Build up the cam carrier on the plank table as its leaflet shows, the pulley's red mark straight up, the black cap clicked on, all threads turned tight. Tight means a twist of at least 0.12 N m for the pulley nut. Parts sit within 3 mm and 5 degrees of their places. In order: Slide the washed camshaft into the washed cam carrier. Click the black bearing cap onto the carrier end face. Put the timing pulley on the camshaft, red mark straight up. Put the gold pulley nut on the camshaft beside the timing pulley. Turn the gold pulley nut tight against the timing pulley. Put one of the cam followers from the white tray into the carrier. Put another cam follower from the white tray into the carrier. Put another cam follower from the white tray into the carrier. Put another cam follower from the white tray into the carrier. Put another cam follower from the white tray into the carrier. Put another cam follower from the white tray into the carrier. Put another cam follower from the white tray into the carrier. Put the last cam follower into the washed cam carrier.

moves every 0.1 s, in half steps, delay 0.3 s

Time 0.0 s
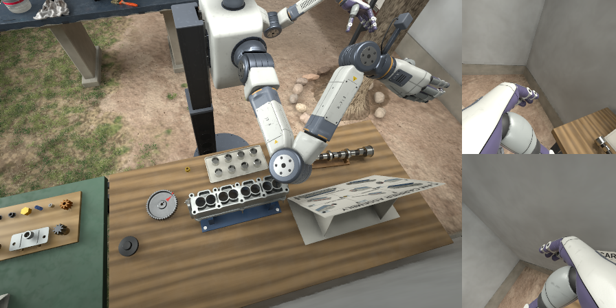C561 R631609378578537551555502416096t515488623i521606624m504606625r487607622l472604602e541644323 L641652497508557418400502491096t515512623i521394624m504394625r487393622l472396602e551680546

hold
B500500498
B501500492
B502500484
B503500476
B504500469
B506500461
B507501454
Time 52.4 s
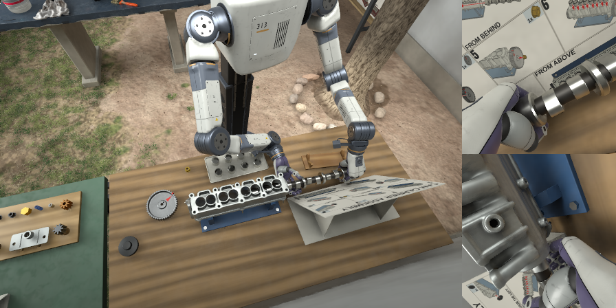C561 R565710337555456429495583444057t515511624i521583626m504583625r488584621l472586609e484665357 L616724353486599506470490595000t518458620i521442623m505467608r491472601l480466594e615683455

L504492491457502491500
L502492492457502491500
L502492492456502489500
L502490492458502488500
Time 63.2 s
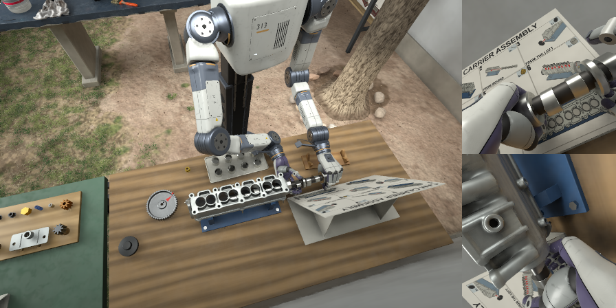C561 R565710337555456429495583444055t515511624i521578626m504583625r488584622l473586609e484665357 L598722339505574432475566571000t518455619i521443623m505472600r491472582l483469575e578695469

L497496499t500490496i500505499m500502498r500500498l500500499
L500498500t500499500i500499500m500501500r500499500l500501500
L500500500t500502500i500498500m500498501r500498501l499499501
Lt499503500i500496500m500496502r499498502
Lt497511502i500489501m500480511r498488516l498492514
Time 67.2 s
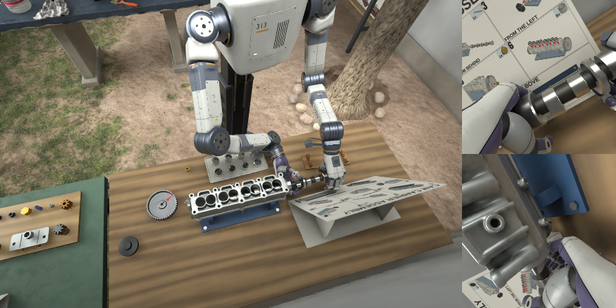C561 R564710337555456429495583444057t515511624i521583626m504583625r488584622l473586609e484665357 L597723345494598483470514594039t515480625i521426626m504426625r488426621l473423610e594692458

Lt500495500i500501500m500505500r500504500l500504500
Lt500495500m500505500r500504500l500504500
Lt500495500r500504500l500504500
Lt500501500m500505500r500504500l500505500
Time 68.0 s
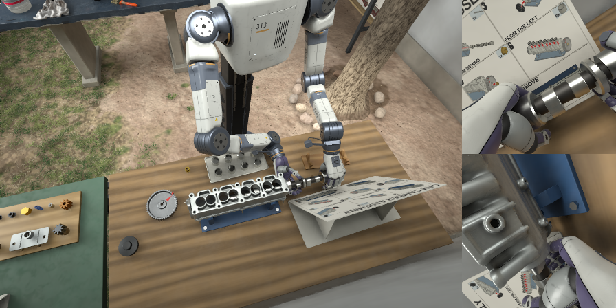C561 R564710337555456429495583444057t515511624i521583626m504583625r488584622l473586609e484665357 L597723345494598483470514594022t515472625i521432626m504438625r488436621l472432610e594692458

Lm500505500r500504500l500506500
Lm500505500r500504500l500506500
Lm500505500r500504500l500506500
Lt501487497i500507499m500502499l501500499
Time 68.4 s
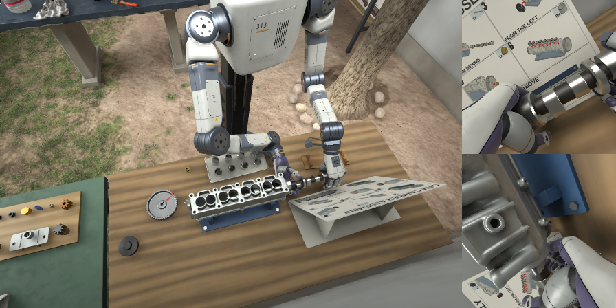C561 R564710337555456429495583444057t515511624i521583626m504583625r488584622l473586609e484665357 L597723345494598483470514594021t515474625i521432626m504444625r488441621l472440610e594692458

Lt502479494i500512497m500503498
Ll500498500
Lt500488497i499507498m500502499r500501500
Lt499490497i499507498m500502499l500501500
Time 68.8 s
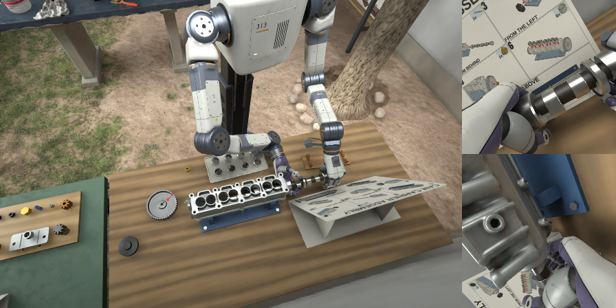C561 R564710337555456429495583444057t515511624i521583626m504583625r488584622l473586609e484665357 L597723345494598483470514594011t515468624i521435625m504449625r488445621l473445609e594692458

R502500499 Lt499488496i499509498m500503499
Lt499484493i500510497m500503498
Lt500481491i500511496m500503498
Lt500482492m501507494r502514493l506511495
Lm501513491
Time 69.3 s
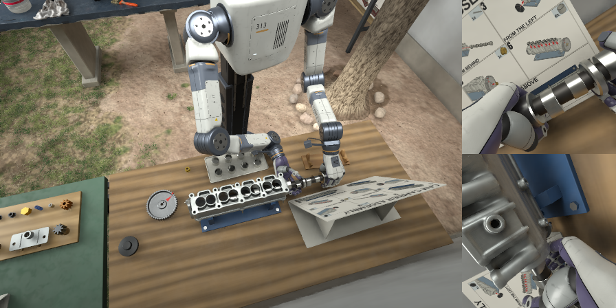C561 R564710337555456429495583444057t515511624i521583626m504583625r488584622l473586609e484665357 L596724345494598483470514594000t517459621i520441623m504452623r488446621l472444609e594692458

Lm501512490r501513492l505511495
Lm500508492r501512491l504510493
Lm500507492r501510491l504509493
Li499508498m500509490r501507492l503507494
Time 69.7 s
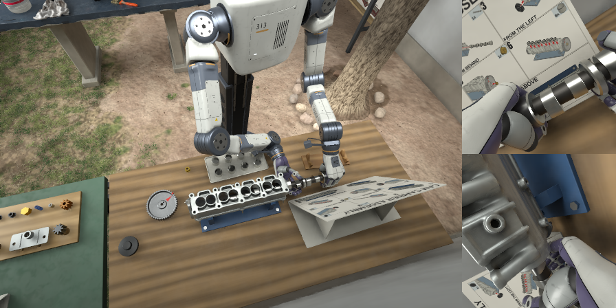C561 R564710336555456429495583444057t515511624i521583626m504583625r488584622l473586609e484665357 L596724345494598483470514594000t517457620i521444622m505459618r490457616l477453605e594692458

Lm500510489r501504494l503504495
hold
hold
Lm500501496r500501496l502502496
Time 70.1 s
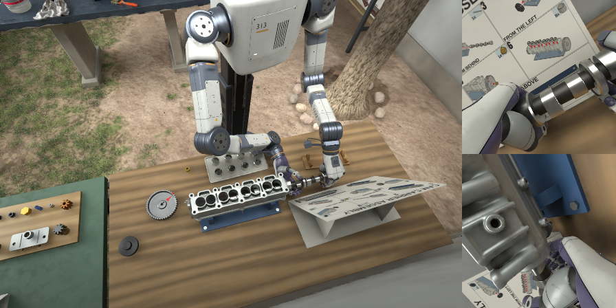C561 R564710336555456429495583444057t515511624i521583626m504583625r488584622l473586609e484665357 L596724345495598483470515594000t518457620i521443622m505467610r491469606l480464598e594692458

Lr500501496
Lr500501496l502502496
Lr500501496l502501496
L503496501m500502496r500500496l502501496
L492494498r500500496l502501496e511496495
L481492495e512496493
L471490492e510496489
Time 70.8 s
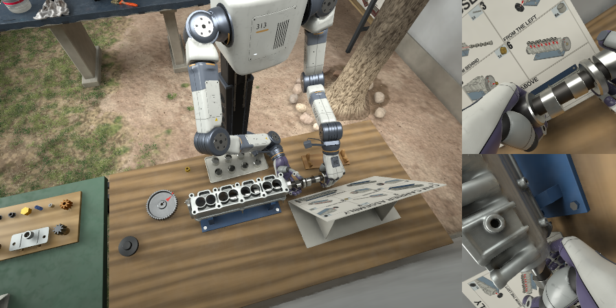C561 R564710336555456429495583444057t515511624i521583626m504583625r488584622l473586609e484665357 L596724345495598483470514594000t518457620i520443623m505467607r492473596l481468589e594692458

L462488488r500500495l502500496e503496486
L455488488e502496485
L448488485r500500495l502500496e500496484
L458486488r500500496l502500496e501496483
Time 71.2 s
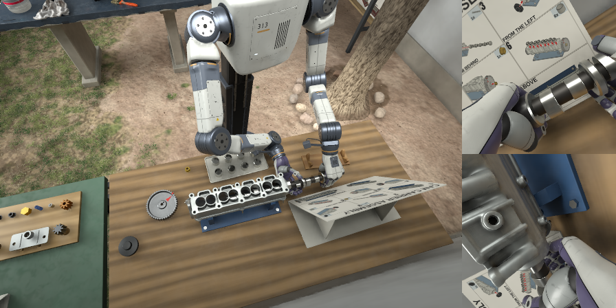C561 R565710337555456429494583444057t515511624i521583626m504583625r488584622l473586609e484665357 L595724345494598484469514594000t517457620i520443623m505466607r492473593l481469587e596691458

L463488490r500499496l502500496e501496483
L466488490r499499496l502500496e502496485
L467486492e502496485
L474486492
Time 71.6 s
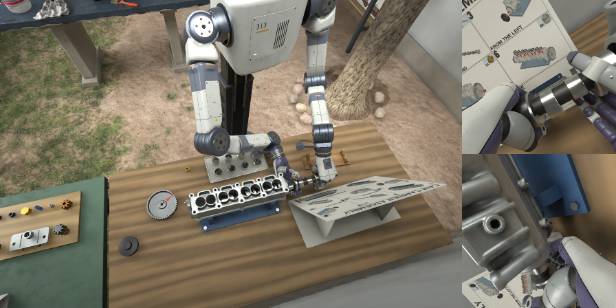C561 R564710336555456429495583444057t515511624i521583626m504583625r488584622l473586609e484665357 L587724343494599484470513594000t517457620i520443623m505466607r492473586l482469581e596691456

hold
Lr500499495l501499496
hold
Lr500499496l501499496
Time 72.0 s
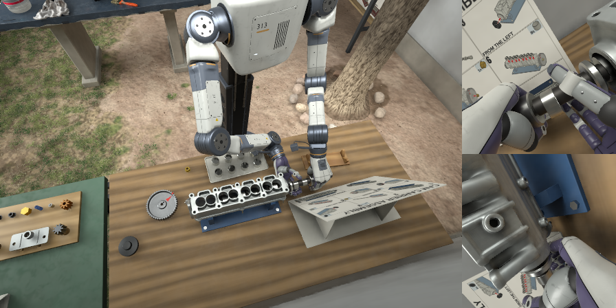C561 R565710336555456429495583444057t515511624i521583626m504583625r488584622l473586609e484665357 L583724342494599484470514594000t517457620i520443623m505466607r491472584l482469578e596690454

L496488500r500499496l501499496
L491486501r500498496l501499496e511496495
L487484501r499498496l501499496e516494492
L484484500e520494490
